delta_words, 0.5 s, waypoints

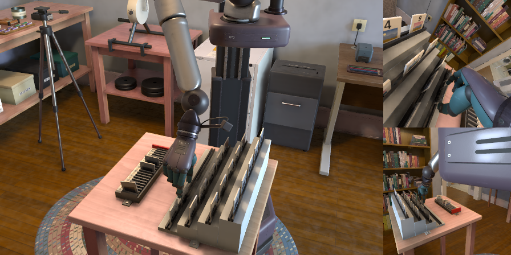R -9 656 788, 0 100 1, -36 1 -93, 34, tips 15 13 124, 15 80 126, 6 43 74, -10 40 66, -21 39 60. Base. Camera 720, 1 51 86, 100 -2 0

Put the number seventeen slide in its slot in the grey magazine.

R left 1 down 4 tipaway 0 close 19t500509499i500490499m500500498r500501498l500501498
